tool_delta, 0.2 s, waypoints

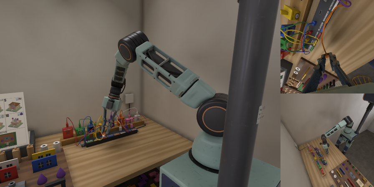R -197 398 845, -25 95 -20, 96 22 -17, 16. Camera 518, 0 22 98, 100 0 0

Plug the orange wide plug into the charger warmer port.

R533515466499528475485
